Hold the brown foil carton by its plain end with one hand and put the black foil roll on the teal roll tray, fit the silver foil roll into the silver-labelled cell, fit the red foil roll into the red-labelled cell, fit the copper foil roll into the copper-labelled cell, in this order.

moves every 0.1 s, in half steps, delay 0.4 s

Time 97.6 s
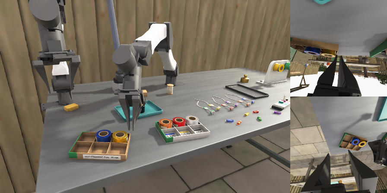C522 R441547374513597481587498550055 L493570371499572431600497495010

hold
hold
hold
L505472505
hold
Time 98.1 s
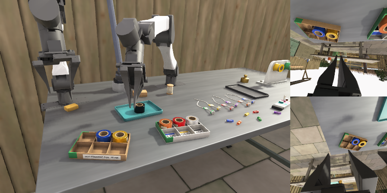C522 R441547374513597481587498550055 L493556372497569428600498495010

hold
hold
hold
hold
hold
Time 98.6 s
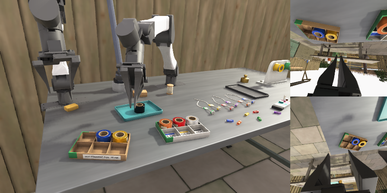C522 R441547374513597481587498550055 L493556372498570428600498494010

hold
hold
hold
hold
hold
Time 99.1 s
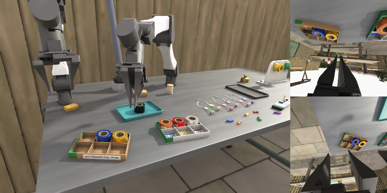C522 R441547374513597481587498550055 L493556372498570428600498494010

done
